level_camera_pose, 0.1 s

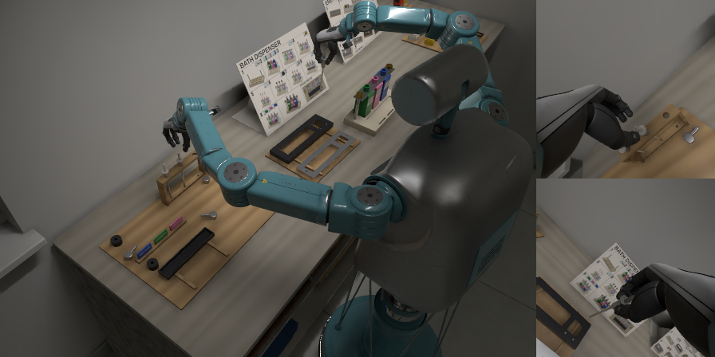R 193 801 1339, -1 99 11, -80 -7 60, 7, tips 14 35 125, 24 58 125, 6 56 125. L -269 933 1053, 1 100 0, 77 -1 -63, 29, tips 15 -25 125, 24 -68 125, 6 -69 125. Base. Camera 1139, 0 72 70, 100 -1 0
R548700585499599511420493560007t500500500i500500500m500500500 L433733513501600500577499437029t500500500i500500500m500500500 B500500500

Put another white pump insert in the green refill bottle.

R548700585499599511420493560000t500505499i499497499m501498499 L430737514500600500580500440028t501499500i500501500
